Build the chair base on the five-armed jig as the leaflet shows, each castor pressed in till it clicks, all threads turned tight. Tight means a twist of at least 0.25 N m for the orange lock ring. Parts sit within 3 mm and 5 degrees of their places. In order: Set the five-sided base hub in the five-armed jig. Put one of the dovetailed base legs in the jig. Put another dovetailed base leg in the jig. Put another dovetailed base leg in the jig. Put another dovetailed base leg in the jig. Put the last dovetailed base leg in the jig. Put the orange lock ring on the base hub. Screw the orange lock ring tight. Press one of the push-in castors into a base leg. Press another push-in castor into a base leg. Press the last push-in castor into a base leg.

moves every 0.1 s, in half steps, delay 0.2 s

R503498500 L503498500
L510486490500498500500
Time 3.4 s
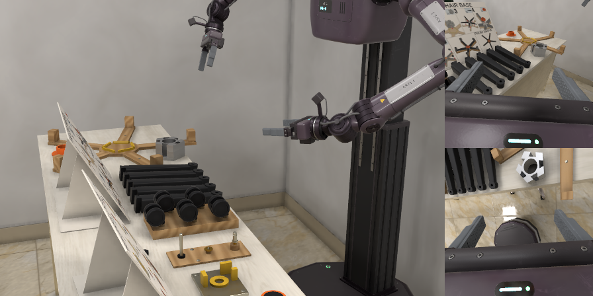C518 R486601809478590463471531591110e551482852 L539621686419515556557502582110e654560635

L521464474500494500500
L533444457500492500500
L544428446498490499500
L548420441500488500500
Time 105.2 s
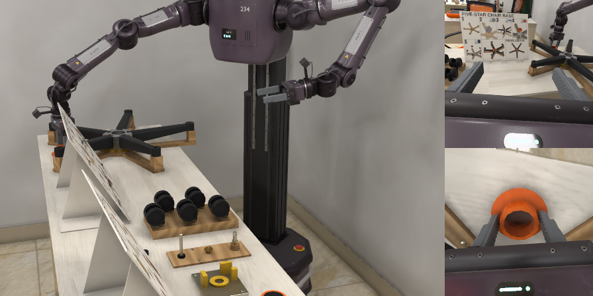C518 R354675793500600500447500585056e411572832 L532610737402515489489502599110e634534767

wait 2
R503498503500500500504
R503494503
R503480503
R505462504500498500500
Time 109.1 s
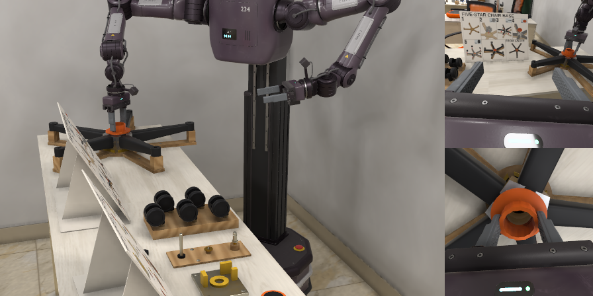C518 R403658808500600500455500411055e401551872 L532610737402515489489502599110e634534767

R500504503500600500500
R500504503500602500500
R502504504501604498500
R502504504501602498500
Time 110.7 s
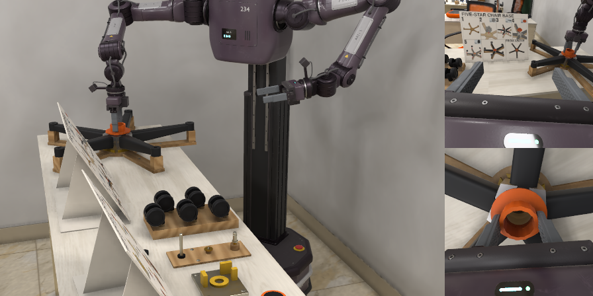C518 R403658808500600500518500598055e402557874 L532610737402515489489502599110e634534767

R506502499498602499500
R506502499498604499500
R504502498498602499500e499502494
R504502498498602499500
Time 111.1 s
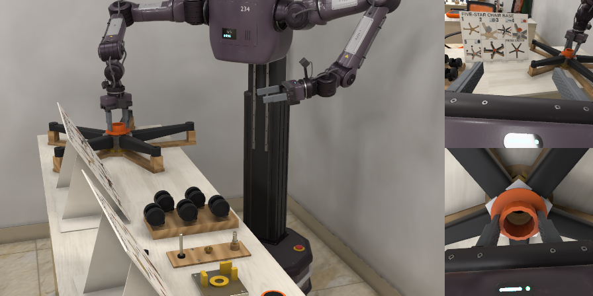C518 R403658808500600500582500557055e402558875 L532610737402515489489502599110e634534767

R504502498498602499500
R504502498498602499500
R503502500498602499500
R503502500498602499500
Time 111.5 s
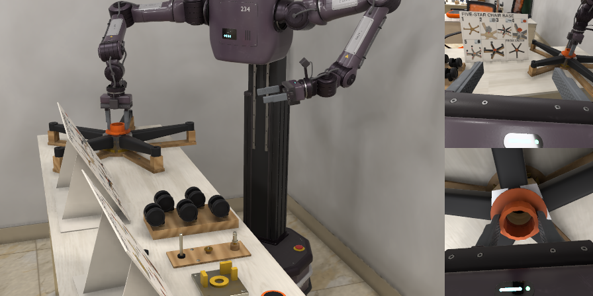C518 R403658808500600500599500483055e402559875 L532610737402515489489502599110e634534767

R501502498498602499500e499500494
R501502498498596499500
R501502498498560499500
hold
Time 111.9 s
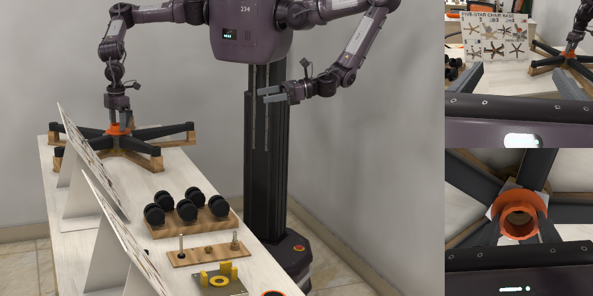C518 R403658808500600500558500419055e402560875 L532610737402515489489502599110e634534767

hold
hold
R502498501500500500500
hold
hold
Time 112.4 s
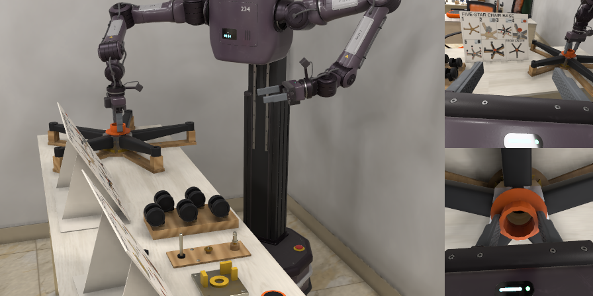C518 R403658808500600500535500406055e402560875 L532610737402515489489502599110e634534767

hold
R502500501500500500513
hold
hold
hold
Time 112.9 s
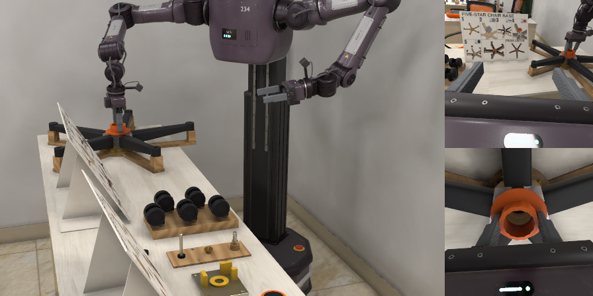C518 R403658808500600500535500406055e402560875 L532610737402515489489502599110e634534767

R499498502
hold
R500500503500484500500
R502502501498444499500
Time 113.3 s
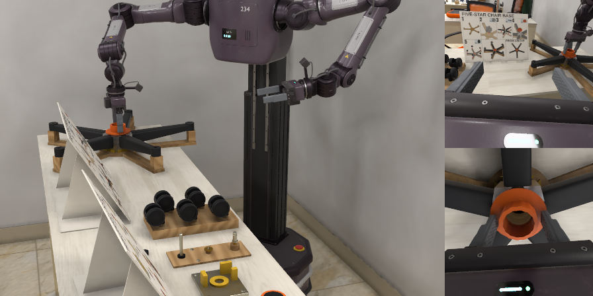C518 R403658808500600500535500406068e402560875 L532610737402515489489502599110e634534767

R502502501498410499500
R502500501500398500500
R500498500499398502500
R500498500499398502500e498490493
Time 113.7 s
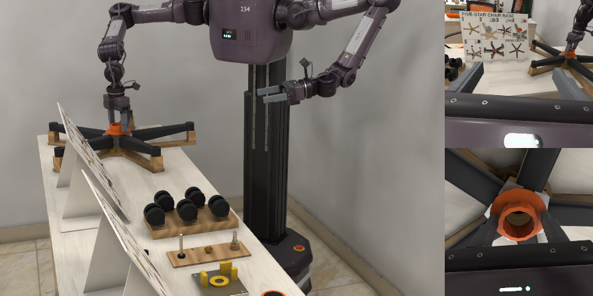C518 R403659808501600500575499434068e402560875 L532610737402515489489502599110e634534767

R500498503500396500500
R502498501500396500500
R500500503500398500500
R500500503500396500500
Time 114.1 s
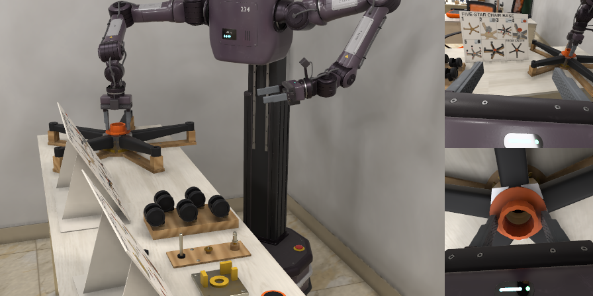C518 R403659808501600500600499507068e402559875 L532610737402515489489502599110e634534767

R502498501500396500500e498490496
R502498501497396500500
R502498501497398500500
R500500503500398500500
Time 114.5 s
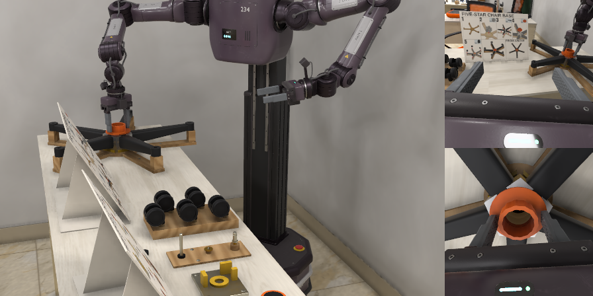C518 R403659808501600500564500577068e402558874 L532610737402515489489502599110e634534768

R500500500500396500500
R502500501499396502500e499492492
R500498503499396502500
R502498501500398500500
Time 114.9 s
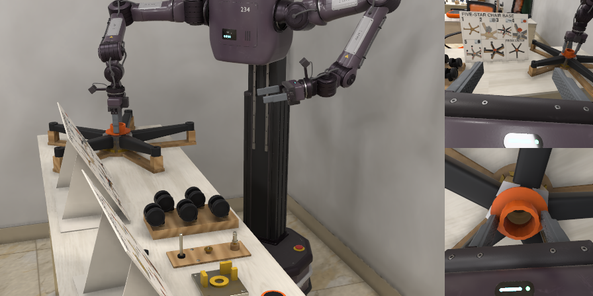C518 R403659808501600500480500598068e402556874 L532610737402515489489502599110e634534767

R502500501500398500500
R502498501498396499500e498490493
R500498503498396499500
R499498502499396502500
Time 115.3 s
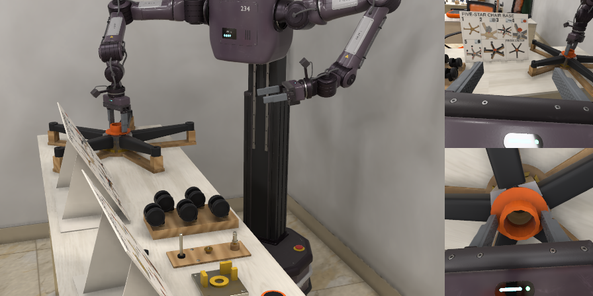C518 R403659808501600500422500563068e402556873 L532610737402515489489502599110e634534767

R502500501499398502500
R502498501500398500500
R502498501500396500500e498490493
R500500503498396499500
